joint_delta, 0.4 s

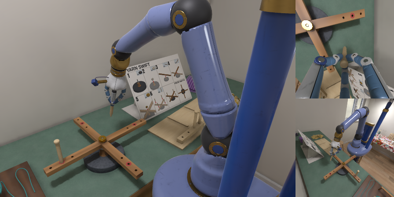R joints -24 16 -20 108 9 41 40, 545 55 1023, 29 4 -95, 72 -67 20, 7, tips 0 -13 146, 9 6 146, -8 5 146. Torso joints 529. Base. Camera -169 472 1471, 67 -58 -47, -65 -76 1

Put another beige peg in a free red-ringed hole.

R512707545146529775510516t500525484i472480475m528483475 B500500500
